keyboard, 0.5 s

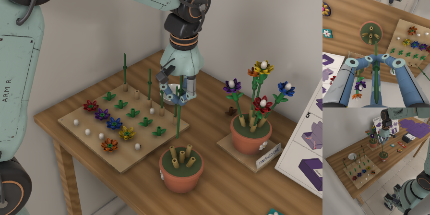R 54 614 773, 0 100 1, -50 -1 87, 0, tips 0 -8 146, 7 4 146, -7 4 146. Base. Camera 1658, 1 64 77, 100 -2 0

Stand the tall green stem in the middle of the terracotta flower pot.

> d8 f12 s21
